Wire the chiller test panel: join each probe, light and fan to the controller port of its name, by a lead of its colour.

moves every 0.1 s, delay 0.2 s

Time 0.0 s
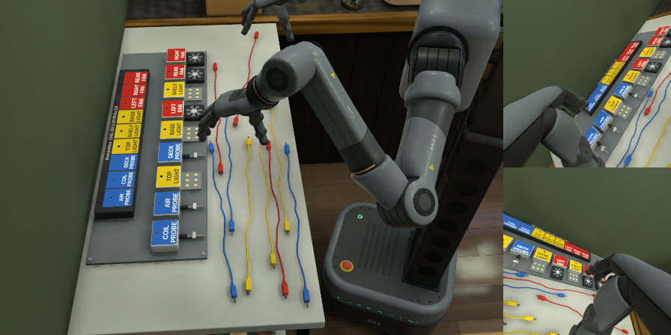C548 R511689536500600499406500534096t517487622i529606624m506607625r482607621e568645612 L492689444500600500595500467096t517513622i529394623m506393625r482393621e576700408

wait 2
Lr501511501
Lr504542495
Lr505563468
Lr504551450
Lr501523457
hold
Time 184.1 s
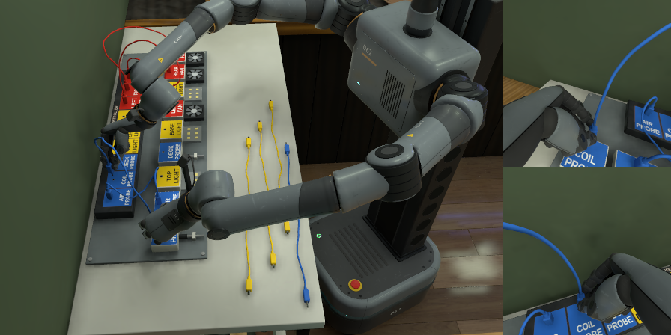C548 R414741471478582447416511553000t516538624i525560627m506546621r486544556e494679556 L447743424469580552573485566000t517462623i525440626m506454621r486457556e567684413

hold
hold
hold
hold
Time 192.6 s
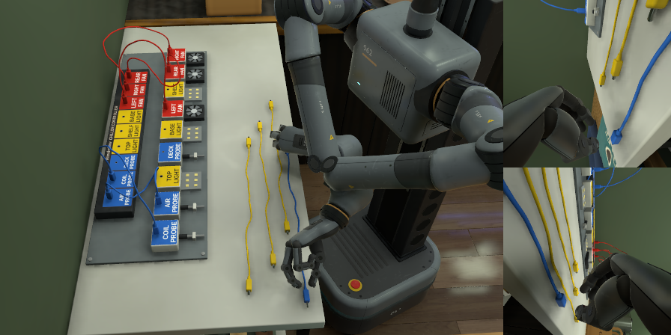C548 R525751501493560580402481506019t517529623i525565625m506564624r487540566e526657510 L530751392502561421597519517019t517471624i525435625m506436624r487460566e607661401

L501499500
R500500500
R500503500 L502503499
R500506500500499500500 L504507499
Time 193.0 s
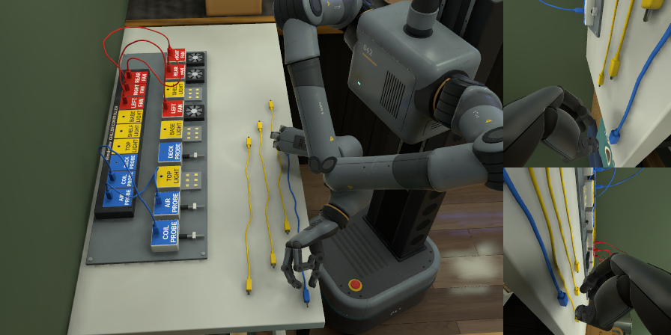C548 R526751501493560580402481506019t517529623i525565625m506564624r487540566e526657510 L531750392502561421597519517019t517471624i525435625m506436624r487460566e607661401

R501510500 L505511499500499500500
R501513500500499500500 L504513499
R501513500 L502513500
R500511500 L501511500
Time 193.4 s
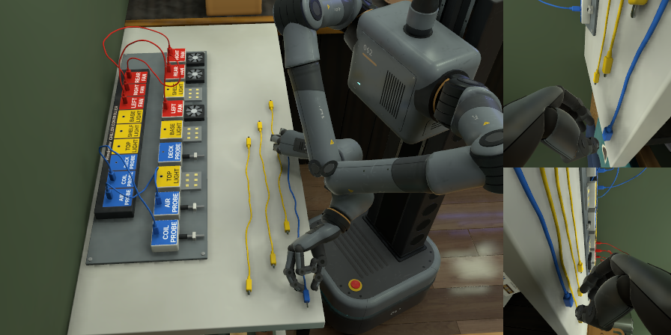C548 R526755501492560580402481505019t517529623i525565625m506564624r487540566e527660509 L533755392503561421597519517019t517471624i525435625m506436624r487460566e606663400

R500508500 L501509500e490502501
R500507500t500502500i500497500m500498500 L501507500t500497500i500503500m500502500
R500504500t500505500i500495500m500496500 L500504500t500495500i500505500m500505500
R500502500m500496500 Lt500495500
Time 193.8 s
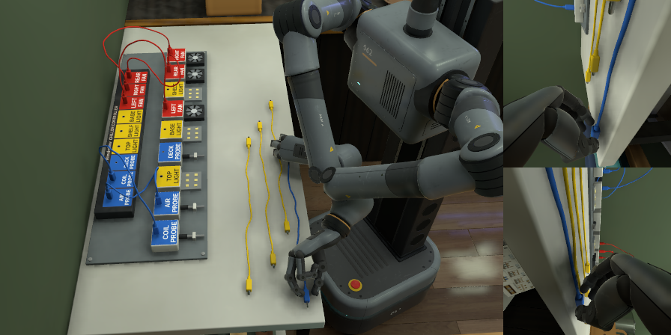C548 R526759501492560580402481504018t517529623i525564625m506564624r487540566e527663507 L533759392503560420597519517018t517470624i525436625m506436624r487460566e602664400

Rt500504500i499494500m500496500 Lt500496500i500505500m500505500
Rt500504500i499493499m500496500 L499501501t500496500i500505500m500505500
Rt500504500i499492499m500496500 Lt500501500i500501500m500505500
Rt500504500i499491499m500495500 L500501500m500505500
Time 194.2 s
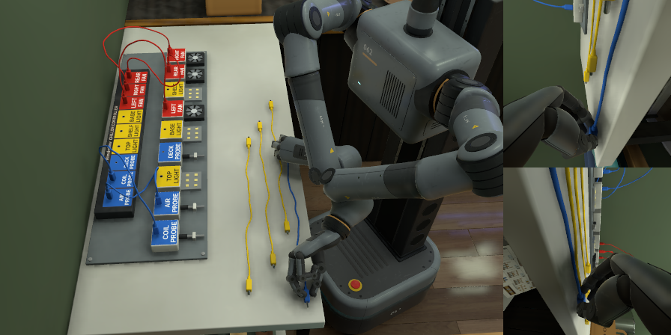C548 R526759501491560580402480504009t517535623i525562626m506559624r487540566e527663507 L533759392502560420597519517008t517466624i525440625m506442625r487460566e602664400

R501503501t500499500i500496499m500495500 Lt501498499i500501499m500503500
Rm500495500 Lt501493498i500505499m500500499
Rt501505498i499492497m500500499 Lt501489497i499507498m500501498r500500498
Rt501510497i499489497m500500498r500500498 L500500500t501488497i499508498m500503498r500500497
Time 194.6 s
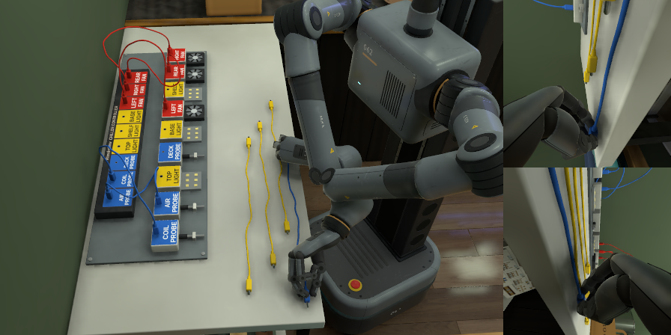C548 R526759501491560580402480504006t516534624i525561626m506553625r487540566e527663507 L533759392502560420597519517006t517466623i525440625m506446624r487460566e602664400

R501501501t501512497i499488497m500498498r500500497 L500498500
R501498501m500498499 L500496500t502492498m500501499r500500497
R501493501i499488496r500500497 L500491500t502495498m500499500r500500497
R500487501t503508497m500501500r500500497 L500486501t502495499
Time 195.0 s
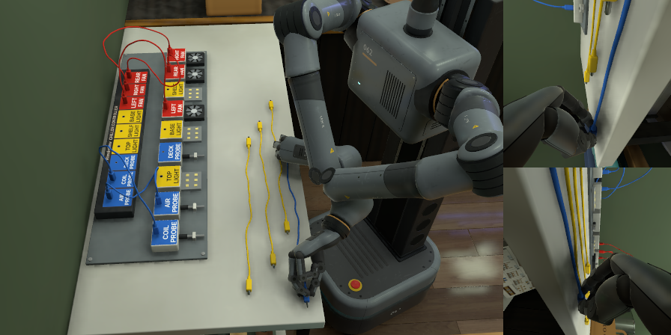C548 R526759501492560580402480504002t515537623i525560626m506552623r487540564e527663507 L533759392503561420597519517002t516463623i525440625m506449623r487460563e602664400

R501481501t503507498i499490497m500501501 L500482500t502496499i499507498m500498501r500500497
R501480500i499491497r500500497 L500481500t502496499i500506498r500499498
R500486500t503505499i499493498m500502501 L500488500
Rm500501500r500501498 L500496500r500499500
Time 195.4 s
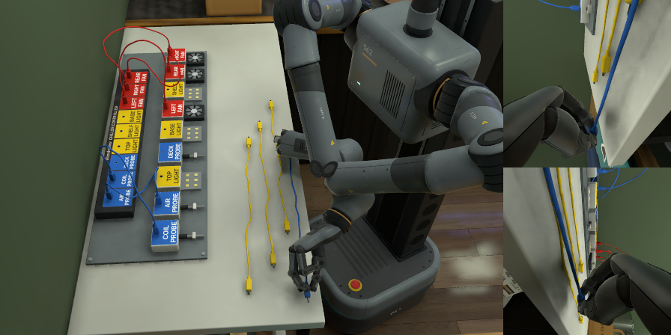C548 R526752501492560579402481504003t515536623i525559626m506553623r487540561e526658510 L533752392503561421597519518004t516465623i525441625m506447623r487459559e608661401

Rr500501500 Li500505499
hold
hold
hold
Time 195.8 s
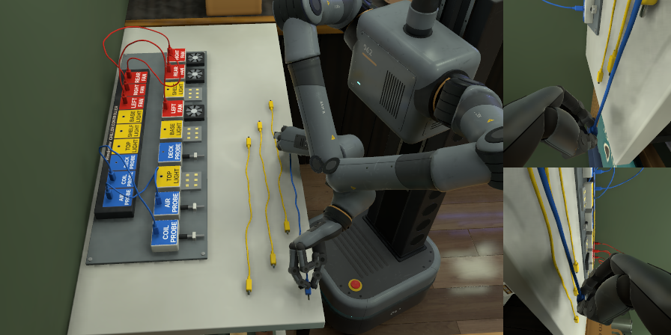C548 R526751501492560580402481504004t516535624i525559626m506553623r487541559e526657511 L533751392503561421597519517005t516465623i525441626m506447623r487458559e609660401

R492492499495500500500t502511497i499490497m500498499r500500501 L495491505504499501500t502490497i499507497m500502499r500500501
R483483498490501500500t503518494i499487496m500495498e501473519 L488482510509499502500t503483495i499511496m500505498
R473475498485502500500t503522492i499485495m500493497r500501499e503462529 L481473516514498502500t504477491i499514494m500508496r500500499
R466470497482502501500t504520492i499484494r500501498e496463538 L478469521518498503500t504481493i499514495m500505498r500499498
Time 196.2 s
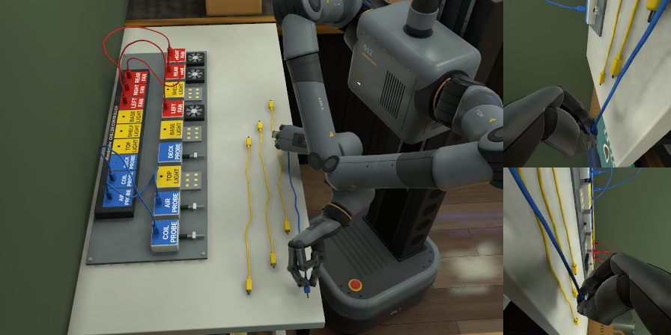C548 R522748500492565575402481506002t516537623i525559626m506551622r487541560e526652514 L530747394502566425596519520002t516464623i525441625m506449622r487458560e611659401

R461469497481502501500t505524490i498480492m500495497r500501497e487470546 L475468523519498504500t504478491i499517493m500504498r500499497
R457471497481502500500t506527488i498478491m500494496e482480550 L473470524519498503500t505475489i498520492m500505497
R454473496482502500500t507529486i498476490m500493496 L471472526519498503500t506473488i498521491m500506497
R453473494482502501500m500493496r500500499 L469473528519498503500i498522491m500506497
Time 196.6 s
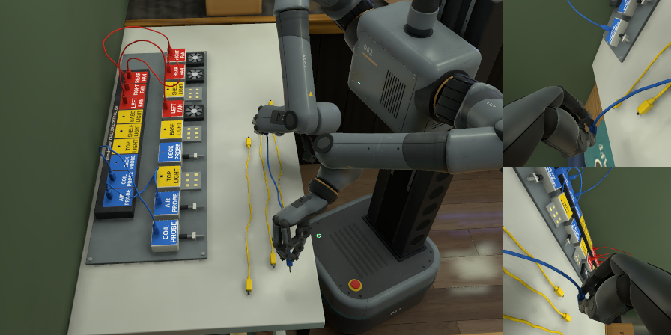C548 R506735498494583555402484514000t515539623i525560626m506548621r486543557e522639533 L520735404501584445594517528000t515462623i525440625m506453620r486457557e613654403

R455475492482502501500 L468474529519498503500
R455477490482502501500 L466476531519498504500t507469485i498524490m500507496e479492508
R454479490482502501500 L464479533518498504500t508466482i498526488m500509494
R454481490482502501500 L463481534518498503500t509463479i498528486m500511493
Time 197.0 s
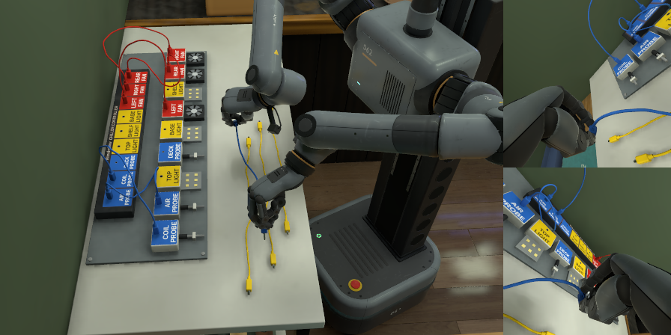C548 R486725494495595531403488521000t515540623i525560626m506548621r486543556e517636551 L506724417498596470593513535000t515461623i525440626m506453620r486457557e606651406

R454483490483502501500t508532484i498473488m500491495e492505521 L463483534518498503500i498529486
R454485489483502501500t509535481i498471487m500490494e492507516 L464485534517499503500t509462479i498530486m500512493
R454487488483502501500t510539477i498469485m500488492e491510513 L464487535517499504500
R455489489484502500500e489512510 L463489535516498504500
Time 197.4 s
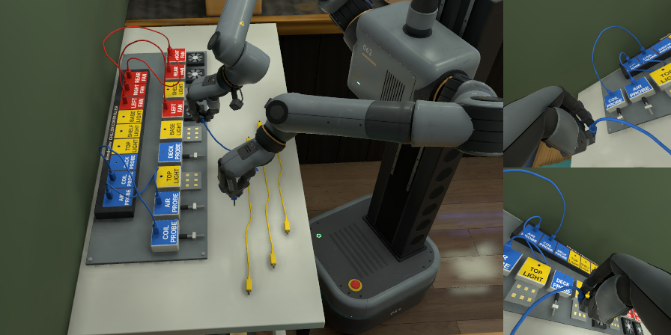C548 R466717489495600506404493527000t515540623i525560626m506547621r486543556e513638561 L489717433494600496591507541000t515460623i525440626m506454620r486457557e594650410

R455492489484502500500i497468485e488514507 L462492536516498503500i497532484m500512492
R454495489484502501500e488515504 L462495537516498503500
R455498489484502501500 L463498537516498503500
R456501489485502501500 L464501537515498503500
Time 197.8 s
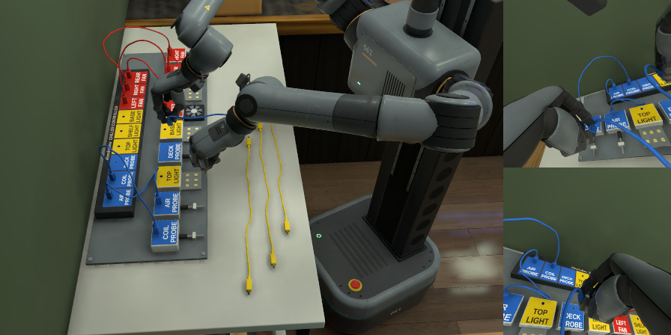C548 R446714483495598483405500530000t515540623i525560627m506547620r486543556e508644564 L472713449489598519590501544000t515460623i525440626m506455621r486457557e580654415

R457506492485501501500 L464506538514499503500
R459510494486501501500 L465511539514499504500
R462516499487502501500 L468518539514498504500
R466522501487502501500t509540477i497469486m500488493 L472524538512498503500e474521520
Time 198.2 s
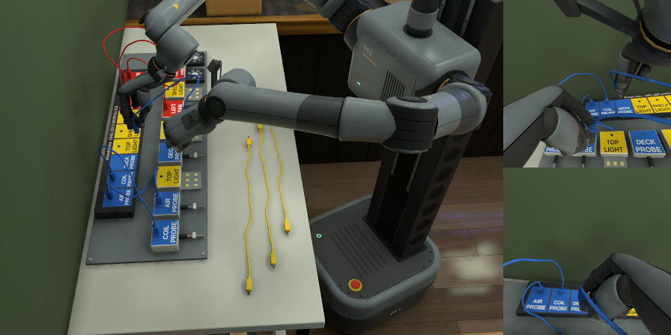C548 R430715480494594465405505532000t515540623i525560627m506547620r486543556e504651564 L458715464486592537589496546000t515460623i525440626m506455621r486457557e569659420

R472529507488501501500 L478530536511499502500e476522520
R479533512490501500500 L483535534509499502500
R487534514492501500500 L489537528507499502500
R492531513495501500500t508538478i497469486 L493534521505499502500t510462478
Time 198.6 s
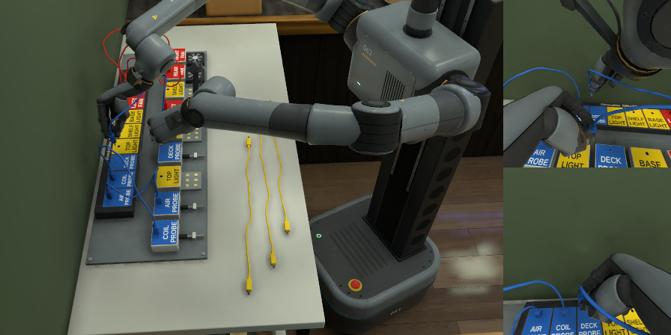C548 R415727482492585449406511532000t514541623i525561627m506547621r486543556e498664566 L446727483481583553588490547000t515460623i525440626m506455620r486457557e556672430

R497526510497500500500t507532484i498473489m500491495 L497528513503499501500
R499521506498500501500t506530486i498474490m500492496 L500522508502500501500t509467484i498529487m500509495r500499499
R500515503 L500515504t508474489i498526489m500506497r500499498
R500509501 L500510502t507481493i498522491m500503499
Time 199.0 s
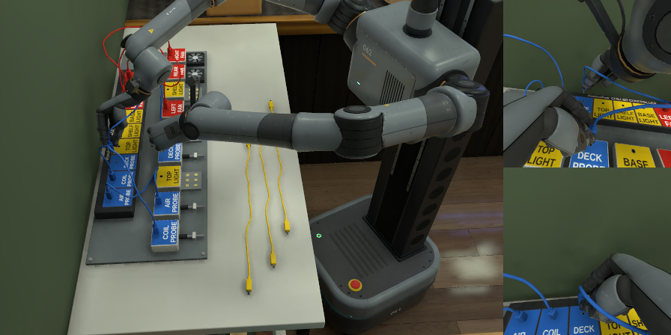C548 R412738486492582444406512532000t514540623i525561627m506547621r486543556e496669569 L444740490479579557588489547000t516461623i525440626m506455621r486457557e552679434

R501505500 Lt507482494i498521492m500501499
L501501500i498520492
hold
Lt505479492r500500501
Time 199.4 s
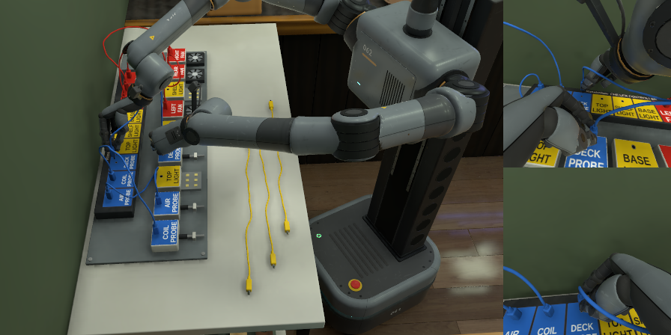C548 R412741487491582444406512532000t514540623i525560627m506547622r486543556e496670569 L444743490479579557588489547000t517463624i525441626m506455621r486457555e551680434

hold
L499500499
R501501499500500499500 L498501498500500499500
R501503499500500498500 L497503497500500498500
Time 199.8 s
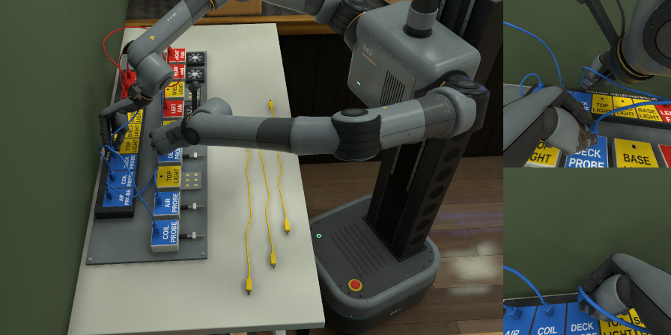C548 R412741486491582444406512532000t514540623i525560627m506547622r486543556e496670569 L444743490479579557588489547000t517463624i525441626m506455621r486457556e551680434

R501504499500500498500 L497505497500500498500
R501504499 L498506497500499498500
R501504500 L499505499
R501504500 L500504500500500500500
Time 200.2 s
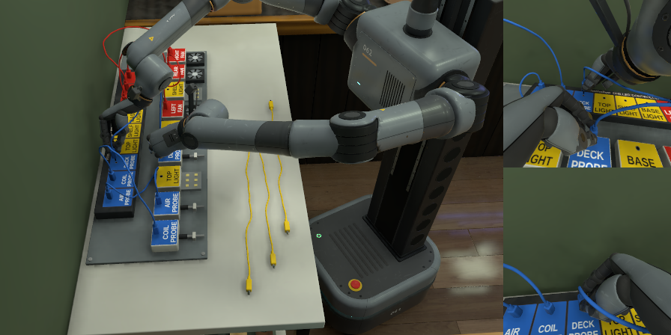C548 R413742486493582444406514532000t514540623i525560627m506547622r486543556e496671569 L443745489481580557587487547000t517463624i525441626m506455621r486457556e551682435

R500504500 L500504500
R500504500 L500505500
R500505501 L500505500
R500506501 L500507500t506476490i498522491m500504498
